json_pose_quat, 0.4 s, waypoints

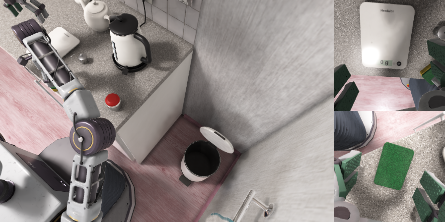R 416 261 1007, -9 7 -99, 65 76 -1, 92. L 531 455 1122, 0 0 -100, 34 -94 0, 112. Camera 304 -419 1765, 32 24 -92, 61 -79 1
{"right": {"position": [0.416, 0.261, 1.007], "rotation": [0.056, -0.344, -0.937, -0.017], "gripper": 0.092}, "left": {"position": [0.531, 0.455, 1.122], "rotation": [0.000, 0.985, 0.174, 0.000], "gripper": 0.112}}

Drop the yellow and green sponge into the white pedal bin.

{"right": {"position": [0.422, 0.266, 0.950], "rotation": [0.054, -0.346, -0.936, -0.018]}}
